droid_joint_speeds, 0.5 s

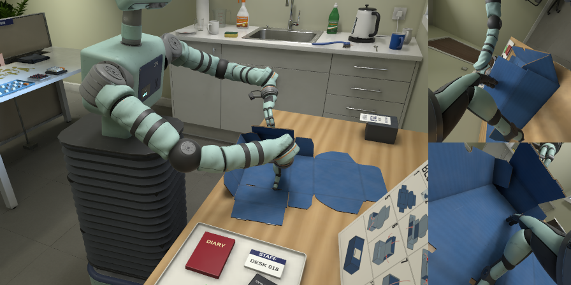R joints 64 27 -46 60 110 -79 -39, 574 -52 -2, 1 2 -100, 1 100 2, 81, tips 15 -31 88, 18 110 89, 3 111 91. L joints 46 56 -35 102 113 -57 -45, 526 133 106, 33 -28 -90, -1 95 -30, 81, tips 13 16 100, 18 -95 101, 4 -96 102. Torso joints 207. Base. Camera 615 -1030 658, -23 85 -48, 97 26 -1

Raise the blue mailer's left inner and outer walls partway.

[0.00, 0.00, 0.00, 0.00, 0.00, 0.00, 0.00, 0.00, 0.000, 0.000, 0.000, 0.000, 0.000, 0.000, 0.000, 0.000, 0.000, -0.01, 0.00, 0.00, -0.01, 0.00, 0.00, -0.01, 0.00, 0.000, 0.000, 0.000, 0.000, 0.000, 0.000, 0.000, 0.000, 0.000, 0.000, 0.000, 0.000, 0.000]
